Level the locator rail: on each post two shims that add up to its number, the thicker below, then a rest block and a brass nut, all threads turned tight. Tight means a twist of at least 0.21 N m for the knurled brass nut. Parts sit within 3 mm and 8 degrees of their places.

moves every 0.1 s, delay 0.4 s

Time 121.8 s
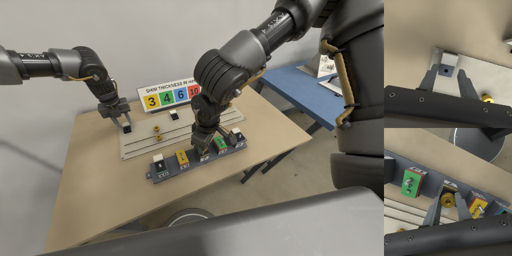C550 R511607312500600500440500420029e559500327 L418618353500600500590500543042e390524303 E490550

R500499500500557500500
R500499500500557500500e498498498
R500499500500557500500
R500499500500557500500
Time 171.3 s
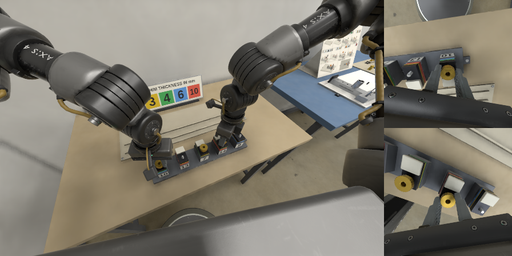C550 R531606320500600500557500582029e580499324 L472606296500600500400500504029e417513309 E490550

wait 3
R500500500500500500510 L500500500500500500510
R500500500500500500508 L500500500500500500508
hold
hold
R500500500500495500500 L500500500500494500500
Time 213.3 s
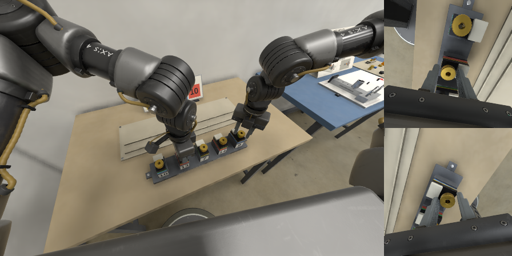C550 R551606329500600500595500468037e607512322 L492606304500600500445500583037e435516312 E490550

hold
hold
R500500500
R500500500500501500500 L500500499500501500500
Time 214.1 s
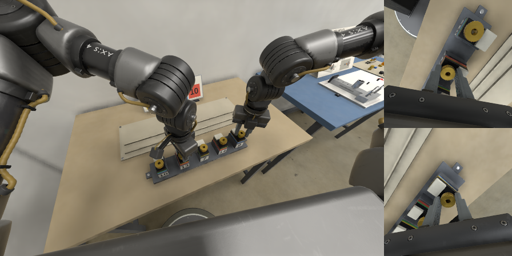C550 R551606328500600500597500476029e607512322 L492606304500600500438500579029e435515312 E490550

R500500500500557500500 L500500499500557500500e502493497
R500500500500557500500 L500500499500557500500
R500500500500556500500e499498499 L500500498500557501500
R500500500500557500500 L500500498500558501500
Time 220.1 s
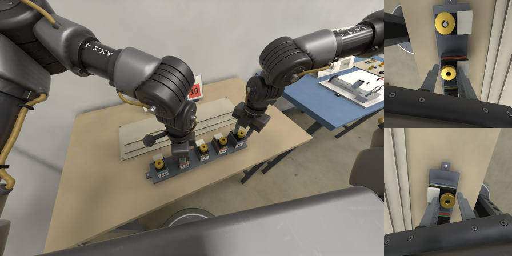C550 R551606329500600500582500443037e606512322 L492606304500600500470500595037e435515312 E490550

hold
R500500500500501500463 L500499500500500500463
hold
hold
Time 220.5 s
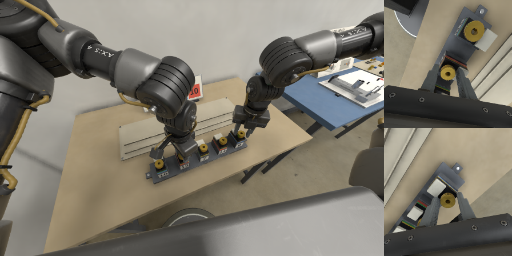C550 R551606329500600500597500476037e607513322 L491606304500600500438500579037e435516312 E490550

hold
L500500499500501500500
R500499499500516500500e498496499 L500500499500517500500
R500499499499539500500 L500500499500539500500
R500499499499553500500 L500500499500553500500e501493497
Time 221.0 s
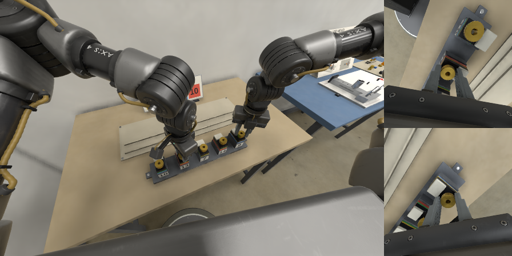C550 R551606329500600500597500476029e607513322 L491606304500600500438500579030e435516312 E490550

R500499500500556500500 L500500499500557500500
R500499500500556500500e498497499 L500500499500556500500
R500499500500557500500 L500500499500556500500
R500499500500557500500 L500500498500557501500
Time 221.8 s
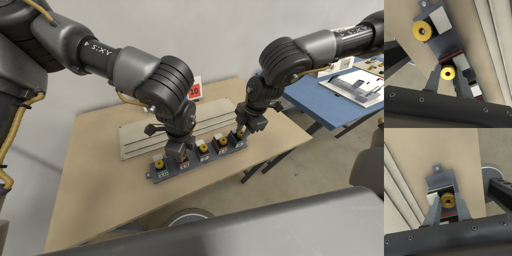C550 R551606328500600500513500401029e607512322 L492606304500600500551500586029e435513311 E490550

R500499500500557500500 L500500498500557501500
R500499500500557500500 L499500498500557500500
R500499501500557500500e500498499 L499500498500557501500
R500499501500557500500 L499500498500557501500
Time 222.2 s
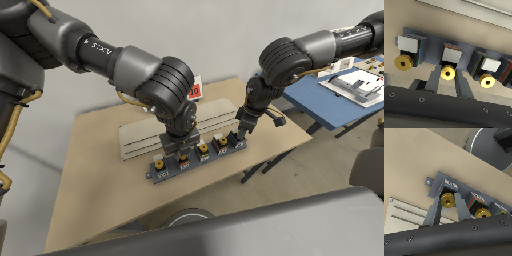C551 R551606328500600500435500424029e606511322 L492606304500600500598500520029e436510310 E490550

R500499501500557500500 L499500498499557501500e504492496
R501499501500558500500 L499500498499557501500
R501499501500558500500e500498499 L498500498500557501500
R501499501500556500500 L498500498500556500500
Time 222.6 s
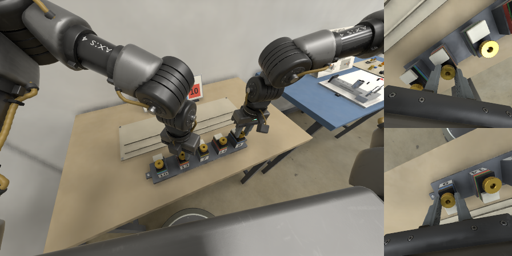C550 R551606328500600500400500497029e606511322 L492606304500600501581500441029e437508309 E490550

R501499500500557500500 L498500498500557501500
R501499500500557499500e499498499 L498500499500557501500
R501499500500557500500 L499500499500557501500
R500500499500481500500 L500500499500481500500
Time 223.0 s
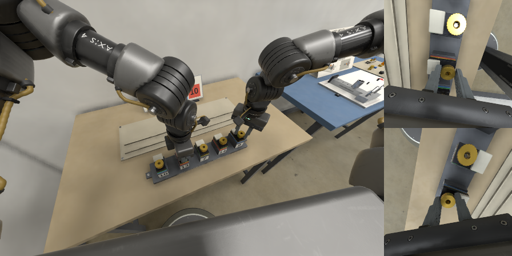C550 R551606328500600500431500572029e606511322 L492606304501600500511500401029e437506308 E490550

R499500499500457500500
hold
hold
hold
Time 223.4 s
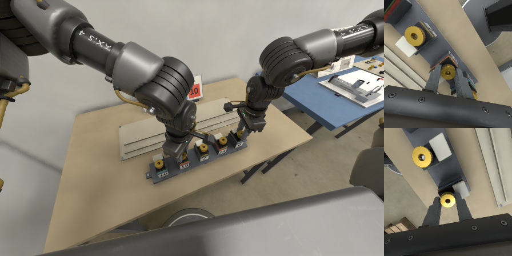C550 R551606328500600500498500600029e606511321 L492606304500600500441500419029e438505307 E490550

L500500499500519499500
L500500499500538499500e501494497
L500500499500547500500
L500500499500545500500
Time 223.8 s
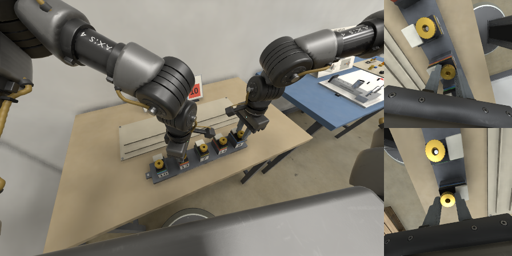C551 R551606329500600500461500592029e607511321 L492606304500600500476500403029e438505307 E490550

L499500499500535500500
R500500500500500500500 L499500500500486500500
hold
hold
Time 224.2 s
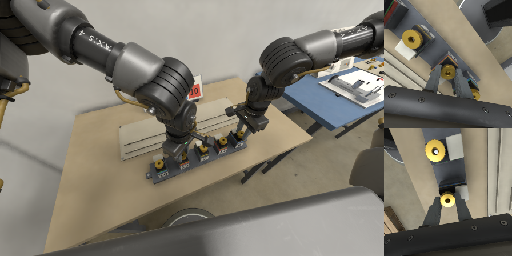C550 R551606329500600500461500592029e606512322 L492606304500600500431500427029e438504306 E490550

hold
hold
R500500499500523500500 L500500500500522500500
R500500499500544500500 L500500500500544500500e503493496
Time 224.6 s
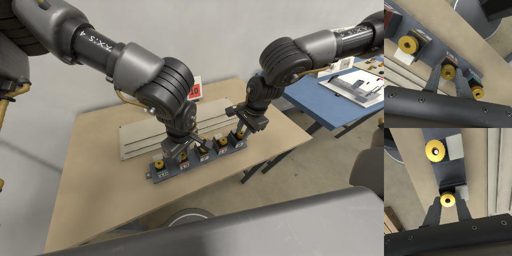C550 R551606329500600500461500592029e607512322 L492606304500600500435500424029e438505307 E490550

R500500500500549500500 L500500500501550500500
R500500500500541500500 L500499500501541500500
R500500500500525500500 L500499500500524500500
R499500501500510500500 L500500500500510500500
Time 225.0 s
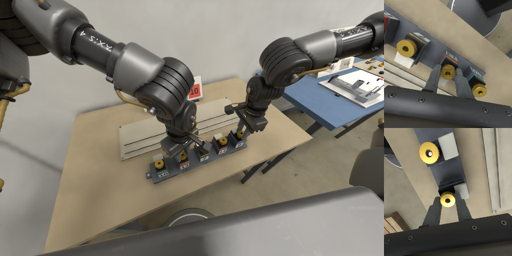C550 R551606328500600500490500600029e607512322 L492607304500600500415500447030e439503306 E490550

hold
hold
R500500501500500500540 L500500500500500500540
hold
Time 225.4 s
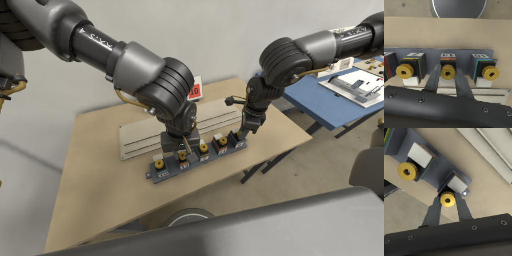C550 R551606328500600500529500596030e607512322 L492606304500600500401500483030e440502306 E490550

hold
hold
hold
hold
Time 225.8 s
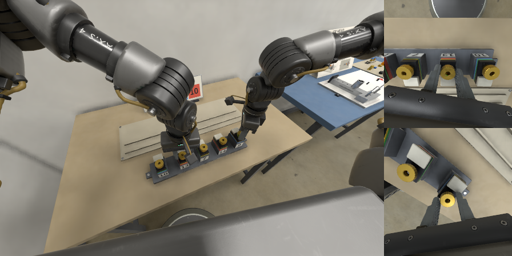C550 R551606329500600500529500596049e607512322 L492606304500600500401500484046e440502306 E490550

R500498500e499495498 L500498500
R500490500 L500489500
R499481499 L498477499
R499469499 L489465498
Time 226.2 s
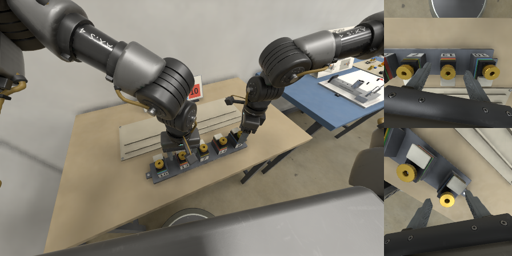C550 R551606329500600500529500596069e607512322 L492606304500600500401500484069e440502306 E490550

R500461499 L480459496
R499463499 L476465495
R499471499 L476474495
R500480501 L482483497
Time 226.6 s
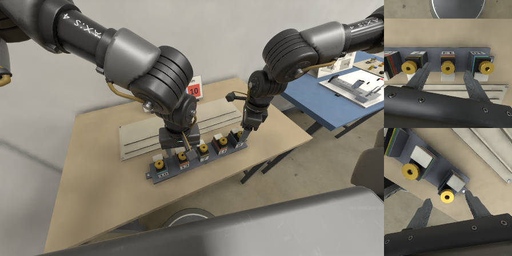C551 R551599328500600500529500596069e607507318 L490598304500600500401500484069e435496302 E490550

R500487501e499490493 L489490499
R501494500 L495496499
L498498500
R500500500
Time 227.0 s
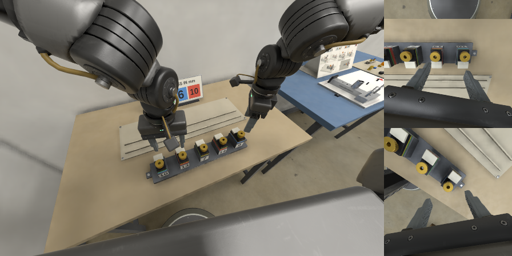C550 R551586329500600500529500596069e609500313 L481586302501600501401501484069e424488295 E490550

hold
hold
hold
hold
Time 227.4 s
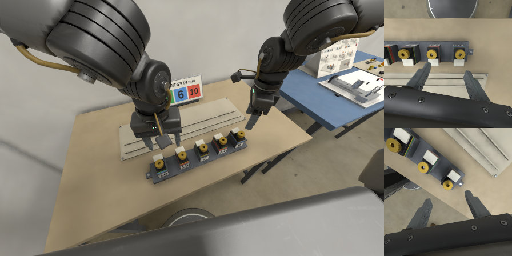C550 R551584329500600500529500596069e609499312 L479584302500600500401500484069e422488294 E490550

hold
hold
hold
hold
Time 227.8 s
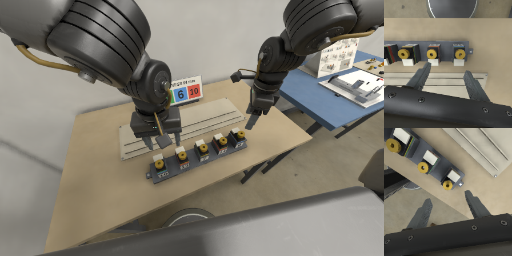C550 R551584329500600500529500596069e609499312 L479584302500600500401500484069e422488294 E490550

hold
hold
hold
hold
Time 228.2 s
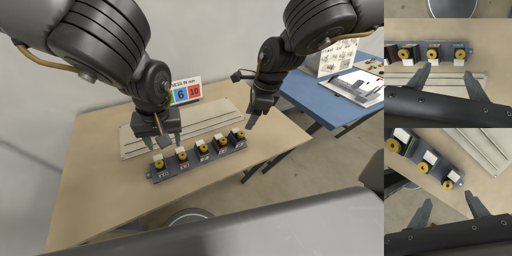C550 R551584329500600500529500596069e609499312 L479584302500600500401500484069e422488294 E490550

done
